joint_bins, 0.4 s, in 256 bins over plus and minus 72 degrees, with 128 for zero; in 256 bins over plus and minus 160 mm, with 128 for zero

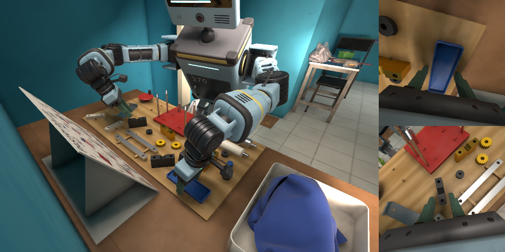R joints 129 34 -91 77 -58 93 -93, 552 -160 87, -36 34 -87, 69 72 0, 34. L joints 130 22 -106 46 -65 81 -80, 692 223 25, -4 -20 -98, 98 -18 -1, 64. Torso joints 260. Base. Camera 1002 401 470, -72 -42 -55, -51 86 2

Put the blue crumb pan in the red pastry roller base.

128 128 128 128 128 128 128 80 128 128 128 128 128 128 128 99 128 128 128 128
